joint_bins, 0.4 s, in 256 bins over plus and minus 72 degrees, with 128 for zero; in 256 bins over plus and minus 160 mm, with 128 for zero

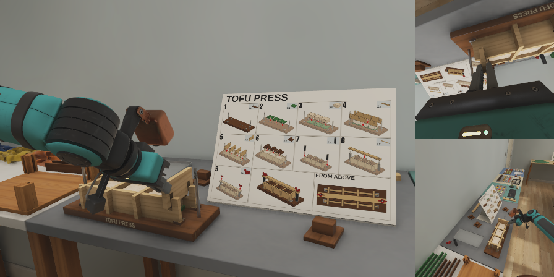R joints 50 -13 120 51 58 -85, 513 -315 961, 73 16 -67, -20 98 1, 9. Base. Camera 126 -773 1185, 75 63 -22, 63 -77 -7

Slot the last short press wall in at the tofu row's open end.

128 128 130 129 127 126 0 128 128 128
